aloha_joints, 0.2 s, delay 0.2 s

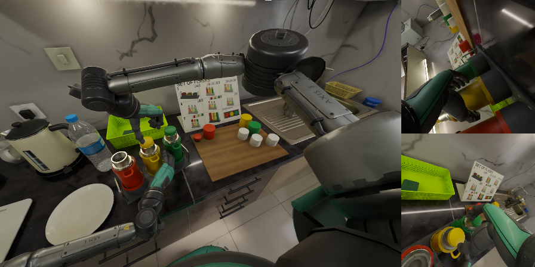R joints 107 14 -100 96 73 -101 120, 477 -7 241, -1 1 -100, 74 -67 -1, 66, tips 14 6 124, 24 87 126, 6 87 125, -10 41 62, -21 39 56. L joints 52 35 -100 117 -41 -69 16, 447 6 102, 94 29 -17, -30 96 0, 76, tips 15 -1 124, 22 -92 125, 3 -92 125, -12 -92 122, -28 -94 108. Torso joints 344. Base. Head -23 40. Camera 96 -32 548, 68 -30 -67, -39 -92 2
[0.916, 0.613, -1.751, 2.043, -0.718, -1.199, 0.279, 0.79, 0.015, -0.001, 0.124, 0.022, -0.092, 0.125, 0.003, -0.092, 0.125, -0.012, -0.092, 0.122, -0.028, -0.094, 0.108, 1.868, 0.251, -1.753, 1.675, 1.271, -1.767, 2.101, 0.69, 0.014, 0.006, 0.124, 0.024, 0.087, 0.126, 0.006, 0.087, 0.125, -0.010, 0.041, 0.062, -0.021, 0.039, 0.056, 0.344, 0.000, 0.000, 0.000, -0.396, 0.699]

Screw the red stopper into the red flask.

[0.884, 0.750, -1.855, 2.214, -0.848, -1.221, 0.303, 0.78, 0.015, -0.001, 0.124, 0.021, -0.093, 0.125, 0.003, -0.093, 0.125, -0.012, -0.093, 0.122, -0.028, -0.093, 0.108, 1.885, 0.461, -1.762, 1.806, 1.168, -1.575, 1.769, 0.70, 0.015, 0.006, 0.124, 0.024, 0.088, 0.125, 0.006, 0.088, 0.125, -0.010, 0.041, 0.065, -0.021, 0.039, 0.059, 0.346, 0.000, 0.000, 0.000, -0.397, 0.699]
